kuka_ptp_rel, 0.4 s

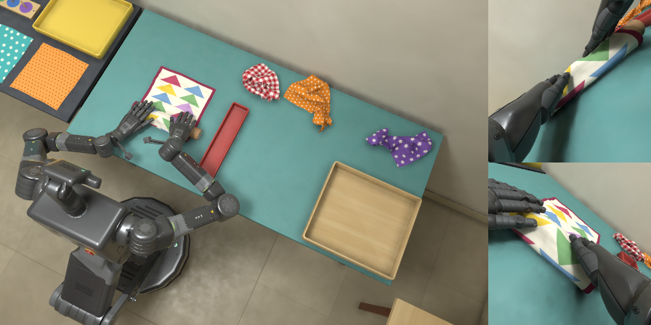R joints 64 38 -64 120 34 -80 63, 497 -81 2, 6 12 -99, 98 17 8, 29, tips 56 104 73, 26 144 97, 4 153 102, -18 145 97, -40 122 85. L joints 44 41 -65 129 -11 -70 68, 487 83 -14, 50 -11 -86, -84 18 -51, 30, tips 56 -104 75, 27 -144 97, 4 -153 102, -18 -145 98, -40 -123 85. Torso joints 187. Base. Camera 75 -577 1626, 26 11 -96, 42 -91 1

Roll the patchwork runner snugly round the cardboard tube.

R: PTP_REL {A1 0.10, A2 0.06, A3 0.25, A4 0.09, A5 0.06, A6 0.09, A7 0.07}
R: GRIP(32.7)
R: SET_thumb({thumb_x -0.8, thumb_y -0.3, thumb_z 1.3})
L: GRIP(29.4)
